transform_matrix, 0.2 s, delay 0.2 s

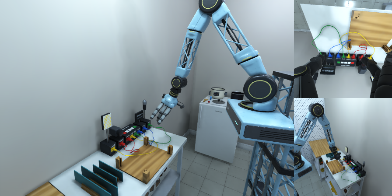R 572 -147 261, 37 -11 -92, 28 96 0, 115, tips 0 -70 176, 30 125 157, 0 69 178, -30 124 157. Camera 382 921 710, 27 -92 -28, -96 -29 1
matrix: -0.887 0.281 0.367 0.572 0.260 0.960 -0.106 -0.147 -0.382 0.002 -0.924 0.261; gripper: 0.115; thumb: 0.000 -0.070 0.176; index: 0.030 0.125 0.157; middle: 0.000 0.069 0.178; ring: -0.030 0.124 0.157

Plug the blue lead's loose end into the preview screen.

matrix: -0.890 0.281 0.360 0.559 0.260 0.960 -0.105 -0.134 -0.375 0.000 -0.927 0.274; gripper: 0.148; thumb: 0.000 -0.088 0.176; middle: 0.000 0.086 0.178
